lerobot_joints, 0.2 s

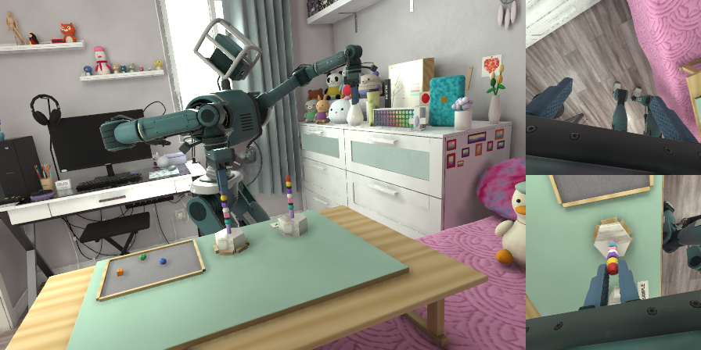R joints 93 119 -86 129 -87 95 -33, 217 -474 959, 0 0 -100, -69 73 0, 15. L joints 125 42 -111 74 -66 101 -151, 517 295 1134, 0 0 -100, 0 -100 0, 110. Torso joints 367. Base. Camera 649 -1224 1197, -37 90 -24, 93 35 -11
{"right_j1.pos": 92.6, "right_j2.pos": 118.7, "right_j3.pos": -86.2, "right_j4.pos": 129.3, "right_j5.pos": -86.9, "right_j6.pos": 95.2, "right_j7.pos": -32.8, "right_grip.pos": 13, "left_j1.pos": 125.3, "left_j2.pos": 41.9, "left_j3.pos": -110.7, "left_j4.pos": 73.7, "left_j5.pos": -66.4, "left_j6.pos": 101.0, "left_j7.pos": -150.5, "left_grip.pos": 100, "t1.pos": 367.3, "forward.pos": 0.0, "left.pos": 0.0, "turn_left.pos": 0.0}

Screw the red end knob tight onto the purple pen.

{"right_j1.pos": 92.6, "right_j2.pos": 118.6, "right_j3.pos": -86.4, "right_j4.pos": 129.2, "right_j5.pos": -86.8, "right_j6.pos": 95.3, "right_j7.pos": -3.3, "right_grip.pos": 0, "left_j1.pos": 125.3, "left_j2.pos": 42.0, "left_j3.pos": -110.7, "left_j4.pos": 73.8, "left_j5.pos": -66.4, "left_j6.pos": 100.9, "left_j7.pos": -150.5, "left_grip.pos": 100, "t1.pos": 367.9, "forward.pos": 0.0, "left.pos": 0.0, "turn_left.pos": 0.0}
